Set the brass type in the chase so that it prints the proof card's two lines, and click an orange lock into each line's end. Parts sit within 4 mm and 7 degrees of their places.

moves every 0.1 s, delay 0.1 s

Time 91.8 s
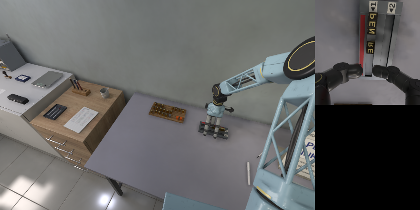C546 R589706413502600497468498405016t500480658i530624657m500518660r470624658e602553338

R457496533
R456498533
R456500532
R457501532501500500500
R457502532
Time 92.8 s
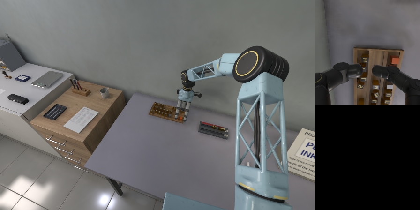C546 R548707443500600499468499405016t500480658i530624657m500518660r470624657e580571357

R492510507502500500500
R497506502
hold
R500500500
hold
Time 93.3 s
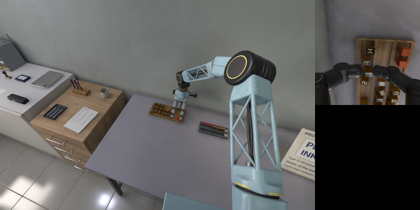C546 R544711446500600500468500405016t500480658i530624657m500518660r470624657e578573358

hold
R500506500
R501512501
R501514501
R500510500
R500505499
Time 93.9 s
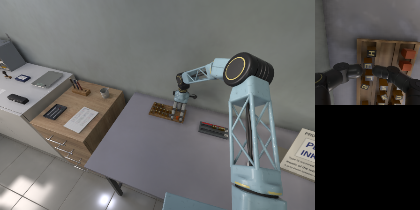C546 R544715446500600500468500405016t500480658i530624657m500518660r470624657e578576360

R500503500
hold
hold
hold
Rt500501500m500498500
Rt500505500m500495500
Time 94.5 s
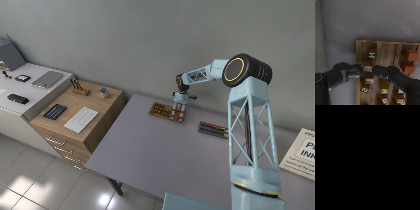C546 R544716446500600500468500405016t500480658i530624657m500518660r470624657e577577360

R500501500m500495500
Rt500504500m500495500
Rt500500499m500497498
Rt500502498i500497503m500494497r500496503
Rt500504497i500493506m500492495r500493506
Ri500493506r500492506
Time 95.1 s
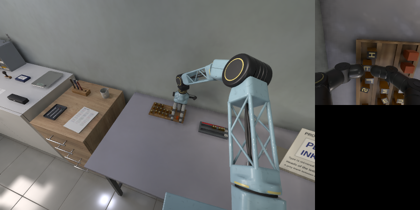C546 R544716446500600500468500405011t500481658i530623658m500515660r470622659e577577360

Ri500492506r500492506
Ri500492506r500492506
R500499499i500492505r500492505
R500494499i500492505r500492505
R501487499i500492505r500492505
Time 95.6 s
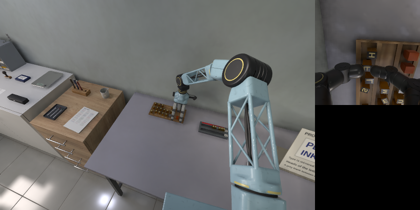C546 R544716446500600500468500405010t500481658i530610668m500515660r470609668e578576360

R505476497i500492505m500493497r500492505
R511470491501501500500i500492505r500492504
R522472482502501499500i500491504r500491504
R532478473502500498500
R540486468502500498500i500495502r500496502
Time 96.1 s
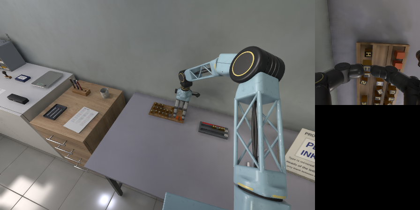C546 R550705441502600503468503405010t500481658i530598675m500515660r470597675e582563352

R542491466502500498500
R542496465502500498500
R542499466502500498500e513475477
R542501466502500498500
R541502466503500498500
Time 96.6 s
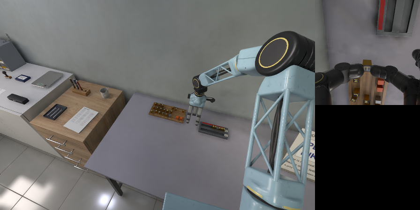C546 R572702424505600507468509406010t500481658i530595676m500515660r470595676e590549339

R541505466502500498500
R538508468502500498500
R531513475502501498500
R523516481503501498500
R513515489503500498500
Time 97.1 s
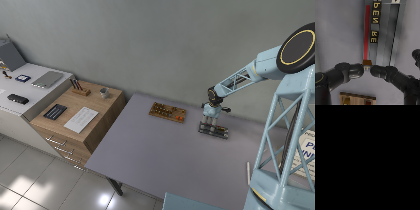C546 R590706409508599512468514406010t500481658i530595676m500515660r470595676e594544333

R506512494502500498500
R502507498501500498500
hold
hold
hold
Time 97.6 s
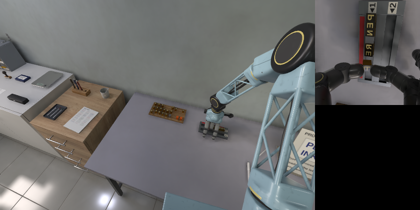C546 R593710407511598515468518407010t500481658i530595676m500515660r470595676e592544335

hold
R500501500
R501503500
R501505500
R501506500
R501506499499500499500
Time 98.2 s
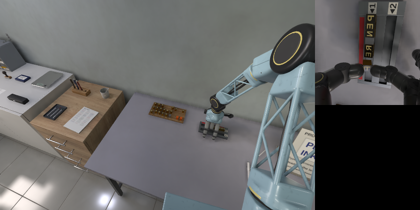C546 R593712407511598515468518407010t500481658i530595676m500515660r470595676e591545336

R501506499
R501505499
R502504498
R501503498499500501500
R500502499497499501500
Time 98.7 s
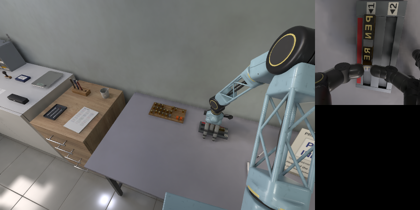C546 R594715406511598514468517407010t500481658i530595676m500515660r470595676e591547337

R501502500496500501500
R501503500497500501500
R502504501495500502500
R503503502493500503500
R503503502493500504500
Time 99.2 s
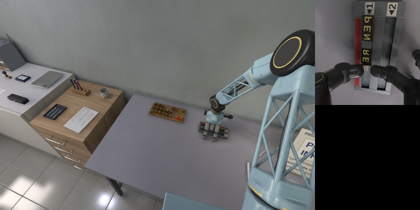C546 R594716407509599507468509406010t500481658i530595676m500515660r470595676e599552338

R502502501495500504500
R501501500497500503500
R501501500499500502500
hold
hold
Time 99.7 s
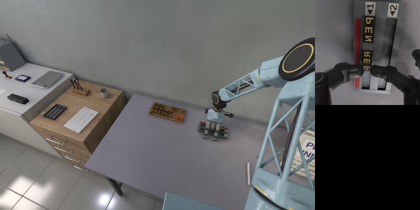C546 R595716407504600500468501405010t500481658i530595676m500515660r470594676e605555338

Rt500503498m500496498
Rt500501500m500499500
Rt500499500m500501500
hold
Rt500498500m500502500
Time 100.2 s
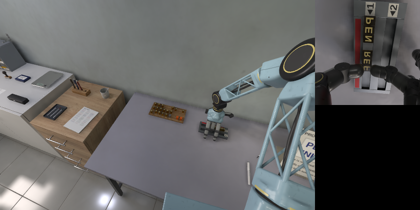C546 R595716407504600500468502405011t500481658i530595676m500515660r470594676e605555338

Rt500498500m500502500
Rt500497500m500502500
Rt500497500
R500498500t500498500i500507497m500502500r500507497
R499491501t500501500i500516491m500501500r500516492
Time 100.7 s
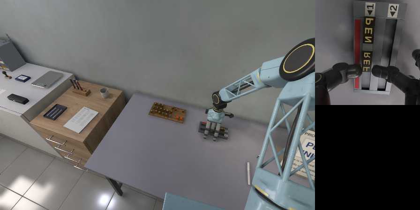C546 R595716407504600500468502405017t500478658i530596676m500518660r470596675e605555338

R495482503t500501500i500517491r500517491
R484476507i500516490r500516490
R470475513i500514490r500514489
R457481519i500511491r500511491
R451488523499500501500i500508494r500508494
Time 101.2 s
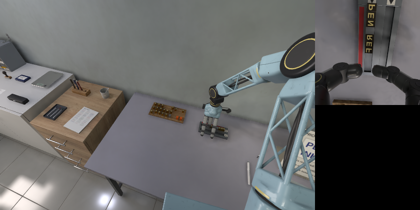C546 R584706412504600501468502405016t500479658i530620661m500518660r470620661e599550337

R448494525
R447498524i500502498
R446500524
R447500524
R448500524501500501500
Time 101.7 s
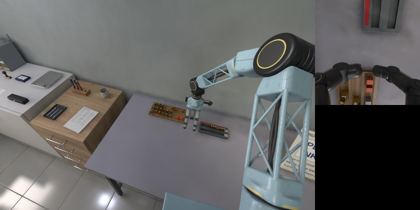C546 R557705424503600499468500405016t500479658i530624657m500518660r470624657e586556346

R447500524
R447499524
R447500524
R448500524
R448500524500500501500
